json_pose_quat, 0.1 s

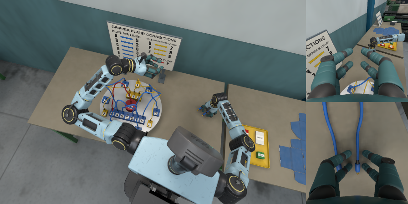R 563 -130 795, 0 0 -100, -48 -88 1, 23, tips 18 -20 131, 19 20 131, -19 20 131, -19 -20 131. L 440 253 1238, 63 -69 -36, -76 -65 -7, 18, tips 18 17 131, 19 -17 131, -19 -17 131, -19 17 131. Base. Camera -53 99 1939, 40 12 -91, 43 -90 7
{"right": {"position": [0.563, -0.130, 0.795], "rotation": [0.002, 0.969, -0.247, -0.002], "gripper": 0.023, "thumb": [0.018, -0.020, 0.131], "index": [0.019, 0.020, 0.131], "middle": [-0.019, 0.020, 0.131], "ring": [-0.019, -0.020, 0.131]}, "left": {"position": [0.440, 0.253, 1.238], "rotation": [0.210, 0.740, -0.361, 0.527], "gripper": 0.018, "thumb": [0.018, 0.017, 0.131], "index": [0.019, -0.017, 0.131], "middle": [-0.019, -0.017, 0.131], "ring": [-0.019, 0.017, 0.131]}, "base": [0.000, 0.000, 0.000]}

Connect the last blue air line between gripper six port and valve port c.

{"right": {"position": [0.562, -0.129, 0.788], "rotation": [0.002, 0.969, -0.246, 0.000]}, "left": {"position": [0.439, 0.253, 1.238], "index": [0.019, -0.018, 0.131], "middle": [-0.019, -0.017, 0.132], "ring": [-0.019, 0.018, 0.131]}}
